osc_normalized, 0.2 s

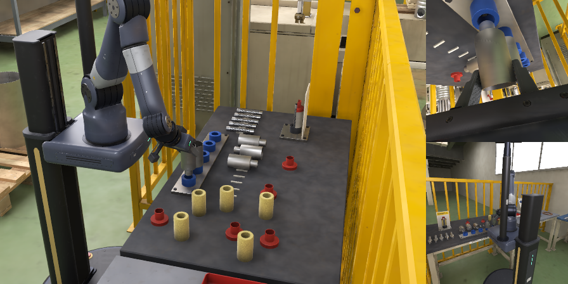R 358 -25 137, 18 68 -71, -97 26 0, 48. Base. Camera 813 -1412 908, -23 86 -45, 97 26 0

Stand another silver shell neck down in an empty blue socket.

[-0.003, -0.002, -0.061, 0.013, 0.004, -0.013, 0.31, 0.000, 0.000, 0.000]
